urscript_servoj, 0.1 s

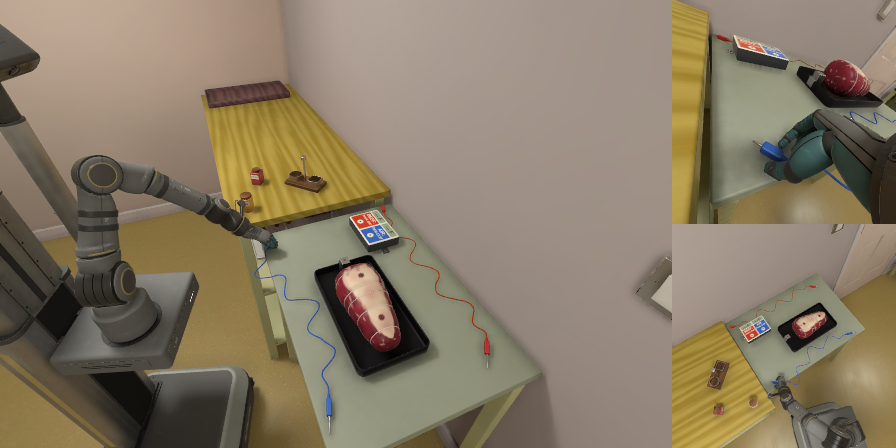R joints -94 25 -48 123 -49 20 133, 409 279 12, 18 33 -93, 88 -47 0, 15, tips 13 20 104, 13 58 105, 5 37 62. Torso joints 460. Base. Camera 598 -573 772, 3 78 -63, 100 -6 -2
servoj([-1.6355, 0.4429, -0.8388, 2.1435, -0.8526, 0.3421, 2.3135])
rq_move(207)
set_thumb([0.013, 0.020, 0.104])
set_index([0.013, 0.058, 0.105])
set_middle([0.005, 0.037, 0.062])
set_torso([0.460])
set_base([0.000, 0.000, 0.0000])

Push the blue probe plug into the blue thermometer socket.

servoj([-1.6340, 0.4424, -0.8366, 2.1422, -0.8504, 0.3457, 2.3110])
rq_move(209)
set_thumb([0.012, 0.022, 0.105])
set_index([0.013, 0.057, 0.105])
